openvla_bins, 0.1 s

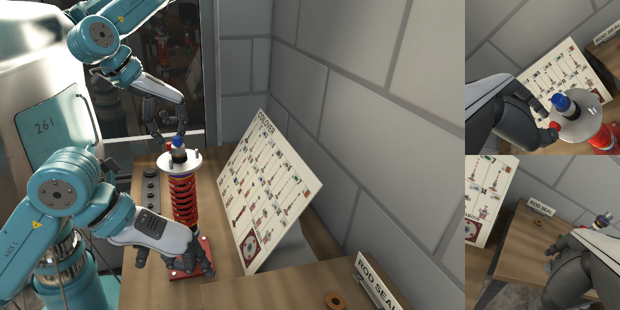R -94 183 492, 2 78 62, 99 8 -14, 72, tips 15 -12 123, 16 105 124, 6 44 74. L -132 -38 631, 2 88 48, -92 20 -33, 10, tips 15 -29 124, 15 -65 125, 6 -43 71. Base. Camera 1329, 0 -86 -51

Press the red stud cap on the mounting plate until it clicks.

128 128 128 128 128 128 190 128 128 128 128 128 128 128 128 128 128 128 128 129 128 128 28 128 128 128 128 128 128 128 128 129 128 128 128
